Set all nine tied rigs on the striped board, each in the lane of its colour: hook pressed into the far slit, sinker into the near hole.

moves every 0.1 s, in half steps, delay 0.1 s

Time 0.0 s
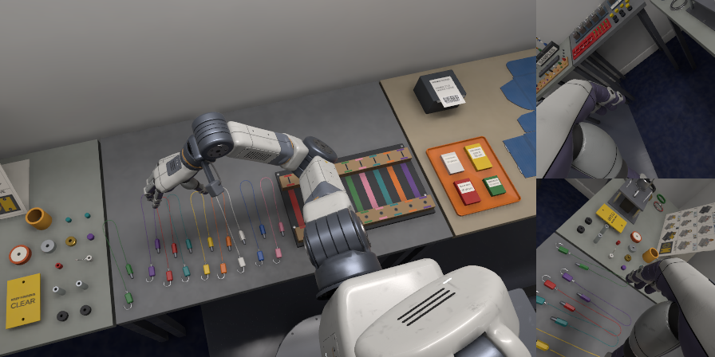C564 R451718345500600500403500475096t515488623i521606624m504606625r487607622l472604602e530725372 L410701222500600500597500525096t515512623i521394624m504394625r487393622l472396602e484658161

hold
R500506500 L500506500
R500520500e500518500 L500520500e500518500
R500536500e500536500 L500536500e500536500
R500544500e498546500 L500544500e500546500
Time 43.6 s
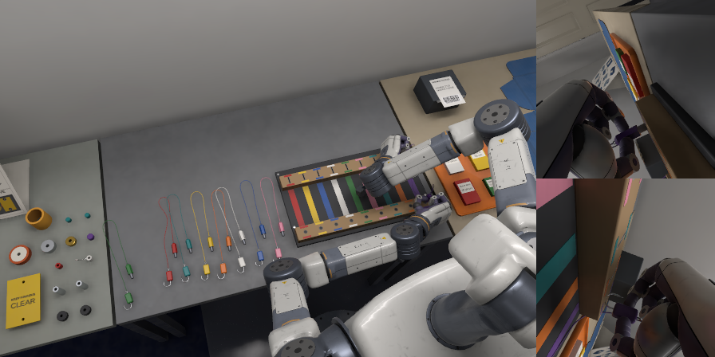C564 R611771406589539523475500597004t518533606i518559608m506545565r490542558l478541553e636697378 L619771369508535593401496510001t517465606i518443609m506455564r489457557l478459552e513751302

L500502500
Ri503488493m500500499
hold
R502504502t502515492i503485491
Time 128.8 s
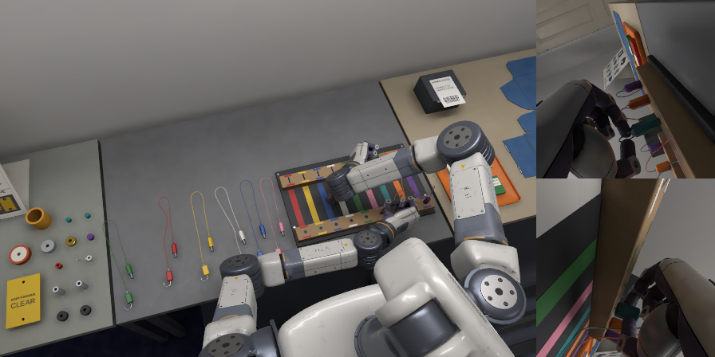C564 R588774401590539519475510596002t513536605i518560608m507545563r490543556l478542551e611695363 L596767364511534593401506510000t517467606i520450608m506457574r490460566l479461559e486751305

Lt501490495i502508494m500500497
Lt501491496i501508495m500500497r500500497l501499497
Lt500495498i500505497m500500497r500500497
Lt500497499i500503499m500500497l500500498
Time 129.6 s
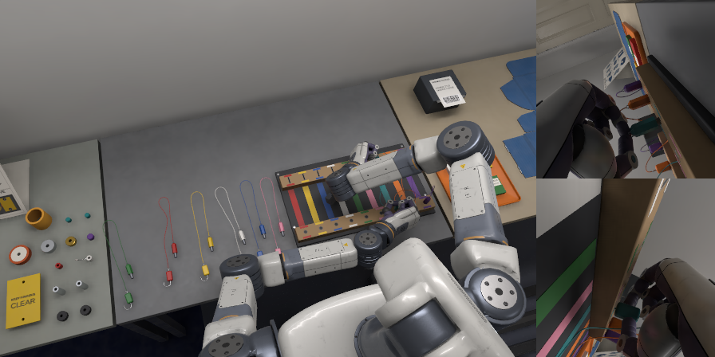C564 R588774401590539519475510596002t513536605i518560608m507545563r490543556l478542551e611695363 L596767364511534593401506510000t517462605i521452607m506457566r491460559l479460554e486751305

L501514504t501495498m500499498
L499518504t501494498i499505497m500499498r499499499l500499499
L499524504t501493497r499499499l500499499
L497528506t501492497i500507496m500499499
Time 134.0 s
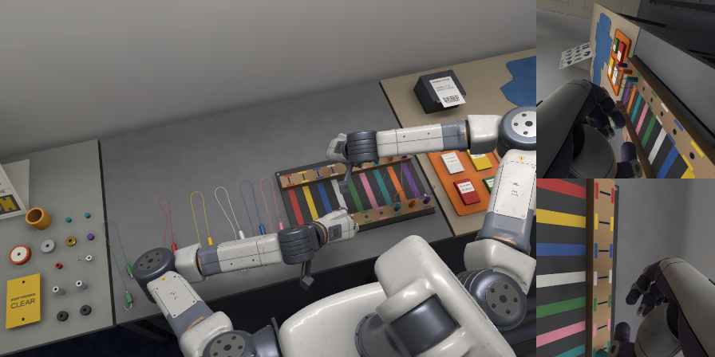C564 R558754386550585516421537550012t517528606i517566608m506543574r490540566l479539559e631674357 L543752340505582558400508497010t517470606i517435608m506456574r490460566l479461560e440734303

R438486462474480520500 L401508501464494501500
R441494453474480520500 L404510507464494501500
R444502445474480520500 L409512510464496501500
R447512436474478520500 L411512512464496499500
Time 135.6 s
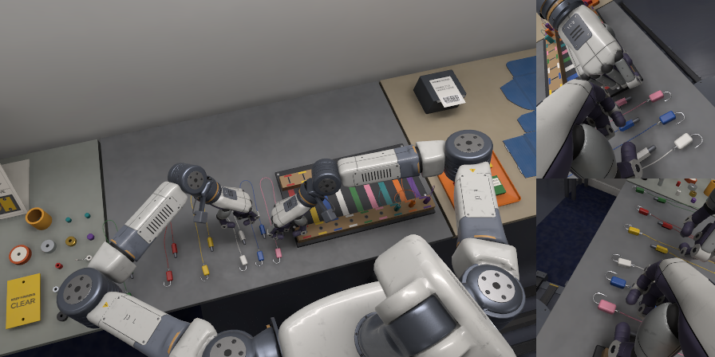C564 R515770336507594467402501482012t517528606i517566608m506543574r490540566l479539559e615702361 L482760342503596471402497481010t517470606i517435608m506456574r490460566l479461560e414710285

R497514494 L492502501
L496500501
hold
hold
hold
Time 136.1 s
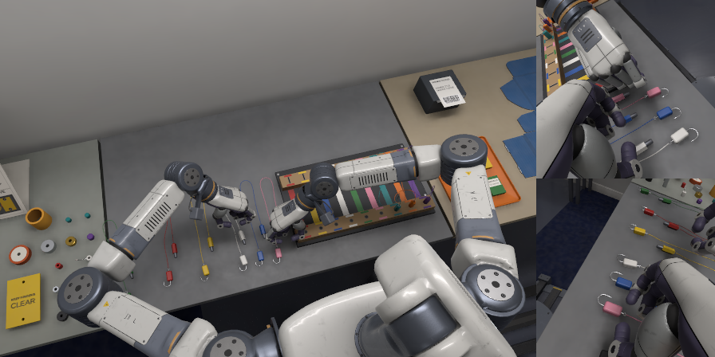C564 R515773335507594466402500481012t517528606i517566608m506543574r490540566l479539559e614706361 L480760342503595469402497481010t517470606i517435608m506456574r490460566l479461560e414710286

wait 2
L500498498
L499496496
hold
L500500498
hold
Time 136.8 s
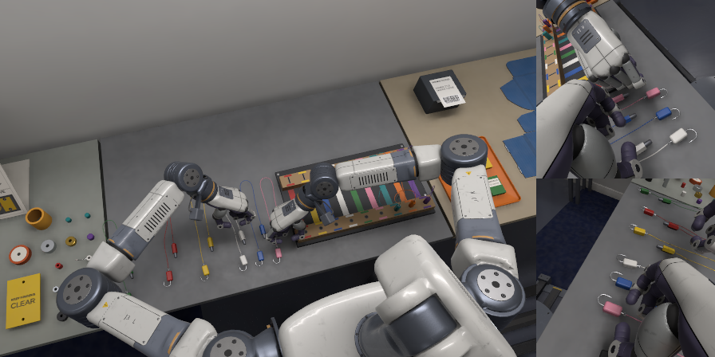C564 R515773335507594466402500481012t517528606i517566608m506543574r490540566l479539559e614706361 L480760342503595469402496481010t517470606i517435608m506456574r490460566l479461560e414710285

hold
R496508497
R489518493
R482532488
R480542487502498502500e474518499
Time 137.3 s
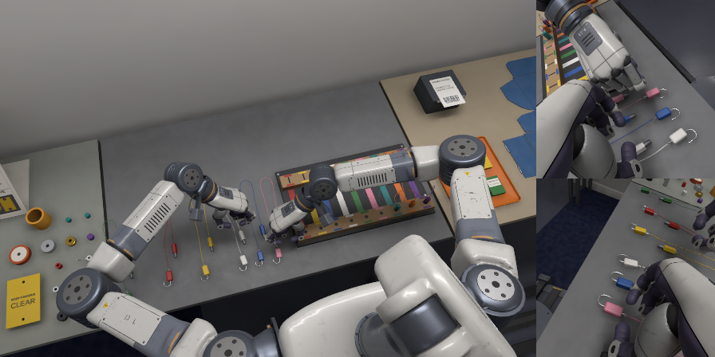C564 R514774334507594466402500481012t517528606i517566608m506543574r490540566l479539559e612707361 L480760341502595469402496481010t517470606i517435608m506456574r490460566l479461560e414710285

R482548486
R485544490
R491536493
R496526497
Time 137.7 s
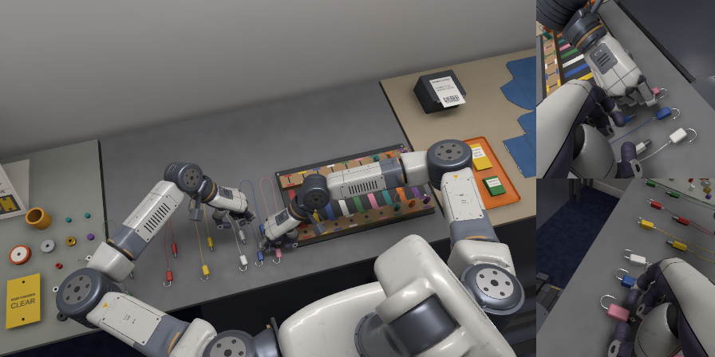C564 R510783332507594467402500480012t517528606i517566608m506543574r490540566l479539559e607711360 L480760341503595469402496481010t517470606i517435608m506456574r490460566l479461560e414710285

R500518500
R500512500
hold
hold
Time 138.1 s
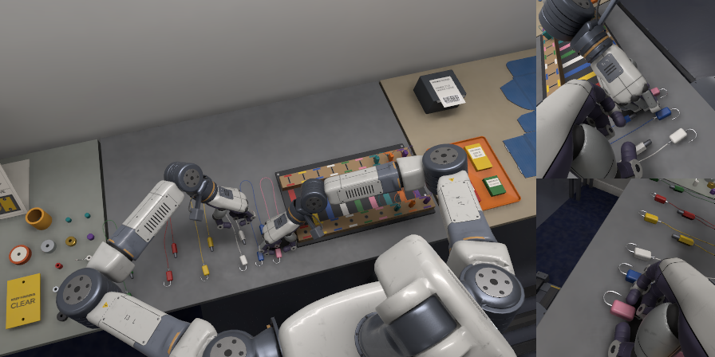C564 R510787331506594467402500480012t517528606i517566608m506543574r490540566l479539559e607714359 L480760341503595469402496481010t517470606i517435608m506456574r490460566l479461560e414710285

hold
Rt501505500i501495500
hold
Ri500495500
Ri500495500
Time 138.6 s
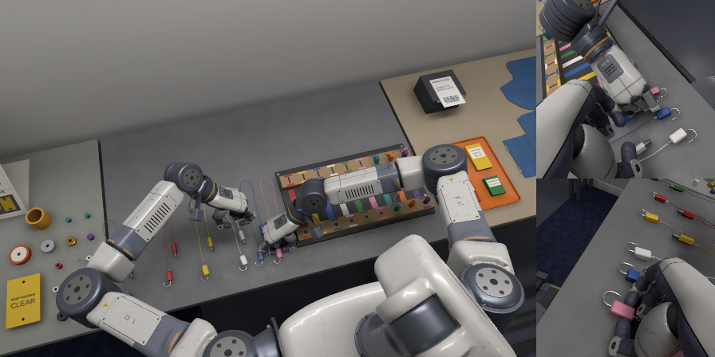C564 R510787331506594467402500480006t518532606i518562608m506543574r490540566l479539559e606714359 L480760341503595469402496481010t517470606i517435608m506456574r490460566l479461560e414710285

Ri500499500
Rt500499500i501498499r500500499
R500502500t500502498i501497497m500500498r500500497l500500498
Rt500504498i501495497m500500497l501500497
Rm500500497r500500497
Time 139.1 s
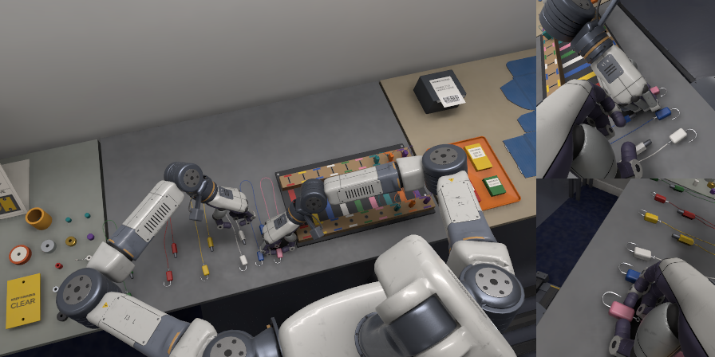C564 R510787331506594467402500480005t518532606i519560607m507543573r490540565l479539559e606714359 L480760341503595469402496481010t517470606i517435608m506456574r490460566l479461560e414710285

Rt500505498i500494498m500500497r500500497l501501497
Ri501494498m500500497r500500497
Rm500500497r500500497l500500498
Rm500500497r500500497l500500498
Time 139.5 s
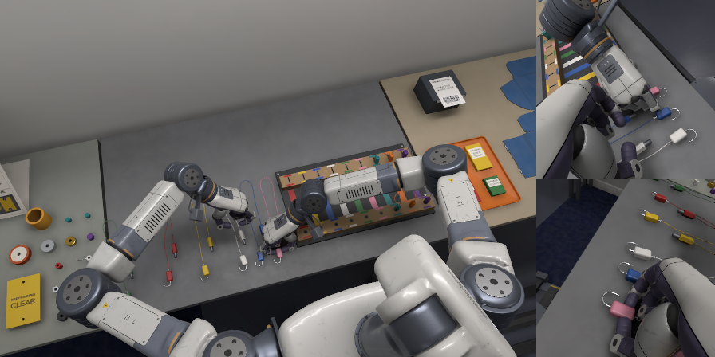C564 R510787331506594467402500480003t518533605i518560607m507543569r490540561l479540555e606714359 L480760341503595469402496481010t517470606i517435608m506456574r490460566l479461560e414710285

R500498500
R500488502i501493497m500500497r500501498l500501498
R502474502
R505456505
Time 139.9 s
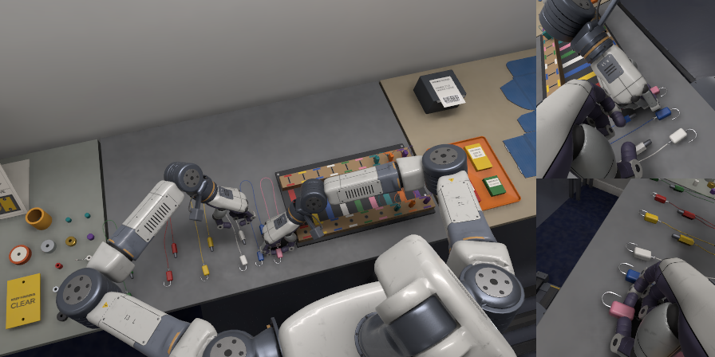C564 R510787331506594467402500480003t518533606i519560608m507543566r491540558l479540553e607714359 L480760341503595469402496481010t517470606i517435608m506456574r490460566l479461560e414710285

R510440511504504497500m500501498r499501499l500501499e512454513
R519428522509508495500e520434515 L502500502
R529426535513510490500e528422514 L508502503
R539434549517514488500t501504498m500501500r500501499 L517506508
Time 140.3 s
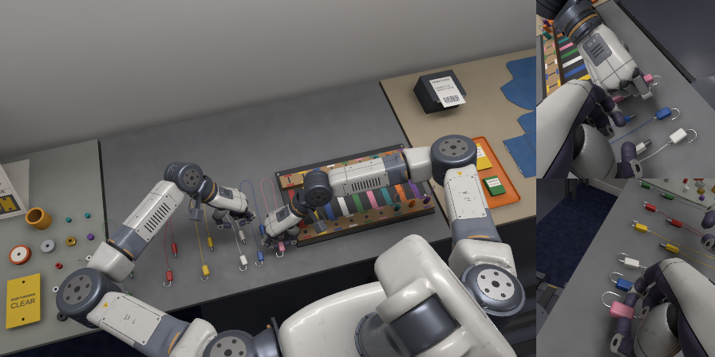C564 R512775334507595470401502483004t518533606i519560608m507544563r490541557l478542552e610705362 L480760342503595469402497481010t517470606i517435608m506456574r490460566l479461560e414710285

R547444564522518485500 L528510512
R554454576526520484500 L538514515
R557458581526520484500 L547516518
R557462581526520484500 L551518519e525510535
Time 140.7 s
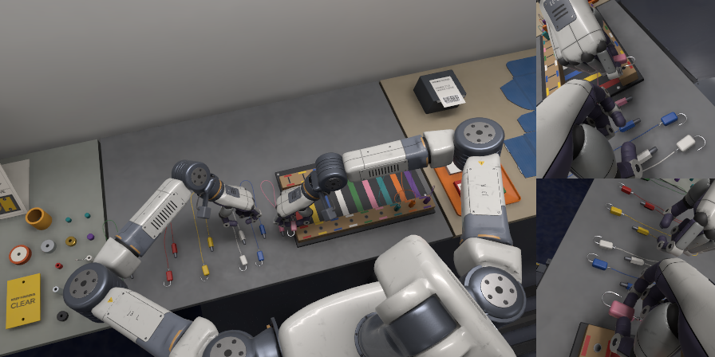C564 R521764346513598483401513496004t518533606i519560608m507545563r490542556l478542551e617691362 L485762344503595469402496481010t517470606i517435608m506456574r490460566l479461560e416712289

R557462581526520484500 L551520521
R557462583526520482500 L549520522
R557464583524520483500e527456488 L545522518
R557464581526520482500e523458489 L539526517
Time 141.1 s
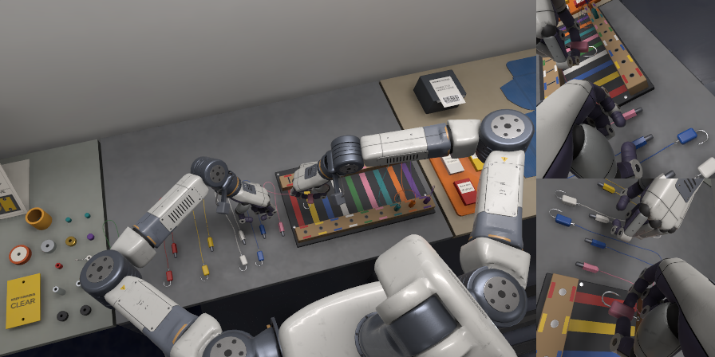C564 R533756363522597498403522513004t518533606i519560608m507545563r490542556l478542551e625681360 L496766348502595468402496481010t517470606i517435608m506456574r490460566l479461560e422715296

R557462583526520484500e522460487 L534528516
R553464578524518485500 L528528512
R548468570522516485500 L524526511
R537474554519514489500 L517520510
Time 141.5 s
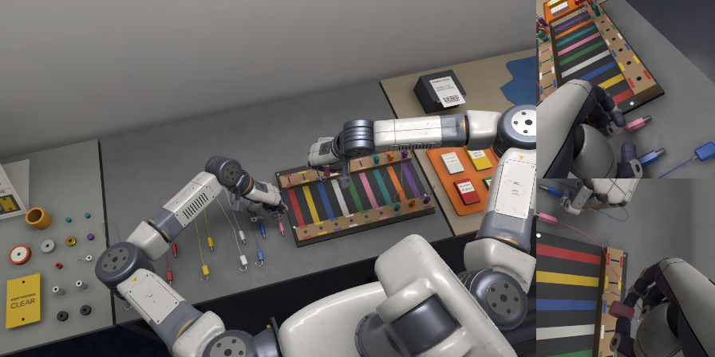C564 R545749380533594511409529530004t518533606i519560608m507545563r490542556l478542551e629673358 L503771351502595468402496482010t517470606i517435608m506456574r490460566l479461560e427718301

R527482539513510492500 L511516505
R515492522507506495500 L506510501
hold
R500500500
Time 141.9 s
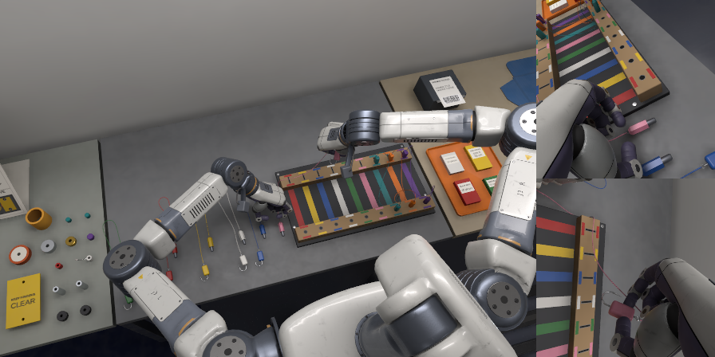C564 R551745389540590517414531540004t518533606i519560608m507545563r490542556l478542551e631671357 L505774352503595469402496481010t517470606i517435608m506456574r490460566l479461560e429720303

hold
hold
R500500500
hold
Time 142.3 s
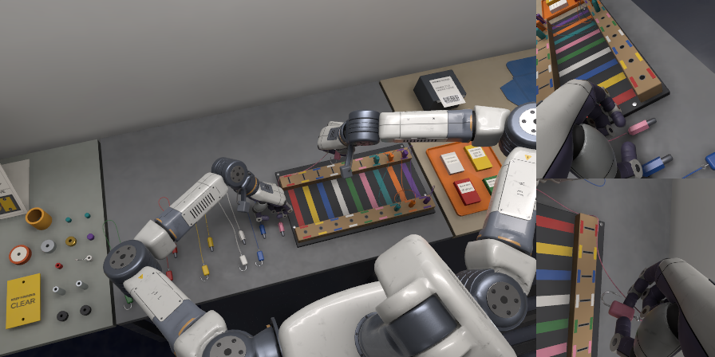C564 R551745389540590517414531540004t518533606i519560608m507545563r490542556l478542551e631671357 L505775352503595469402496481010t517470606i517435608m506456574r490460566l479461560e429720303

hold
R500502500
hold
hold
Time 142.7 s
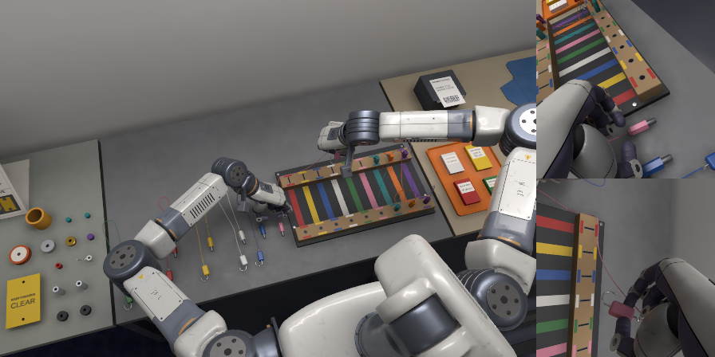C564 R551745389540590517414531540004t518533606i519560608m507545563r490542556l478542551e631671357 L505775352503595469402496481010t517470606i517435608m506456574r490460566l479461560e429720303

hold
hold
hold
hold
